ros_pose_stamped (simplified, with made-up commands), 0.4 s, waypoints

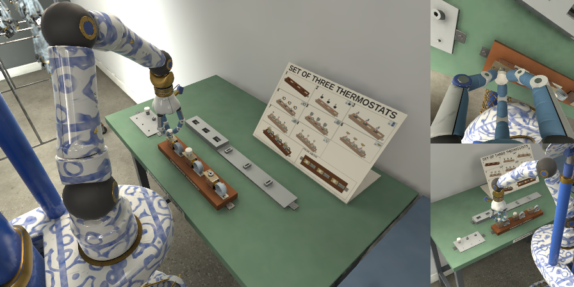R 336 301 944, -1 -1 -100, 12 -99 1, 17, tips 0 -18 146, 13 8 145, -14 8 146. Base. Camera 124 -490 1559, 34 68 -65, 89 -46 -2
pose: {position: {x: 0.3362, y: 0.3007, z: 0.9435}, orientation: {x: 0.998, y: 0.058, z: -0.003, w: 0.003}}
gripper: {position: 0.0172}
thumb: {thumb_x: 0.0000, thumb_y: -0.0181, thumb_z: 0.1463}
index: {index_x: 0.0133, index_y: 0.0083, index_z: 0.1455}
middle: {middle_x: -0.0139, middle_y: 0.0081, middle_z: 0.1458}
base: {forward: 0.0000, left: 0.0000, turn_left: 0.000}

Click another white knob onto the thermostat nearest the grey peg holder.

pose: {position: {x: 0.3362, y: 0.3010, z: 0.9271}, orientation: {x: 0.998, y: 0.058, z: -0.007, w: 0.004}}
gripper: {position: 0.0022}
thumb: {thumb_x: 0.0000, thumb_y: 0.0054, thumb_z: 0.1335}
index: {index_x: -0.0123, index_y: -0.0076, index_z: 0.1273}
middle: {middle_x: 0.0134, middle_y: -0.0088, middle_z: 0.1253}
